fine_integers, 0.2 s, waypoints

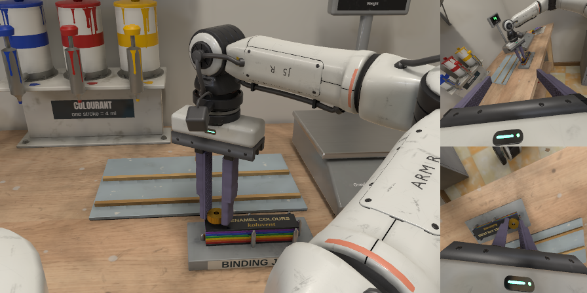R 468 -356 75, 0 0 -100, 68 73 0, 26. L 362 15 279, 39 -84 -38, -91 -29 -30, 128. Camera -45 -192 458, 85 -28 -44, -31 -95 1
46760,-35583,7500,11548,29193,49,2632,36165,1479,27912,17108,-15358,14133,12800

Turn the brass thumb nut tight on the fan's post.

46791,-35545,7496,11626,29167,43,2068,36166,1480,27914,17108,-15357,14134,12800
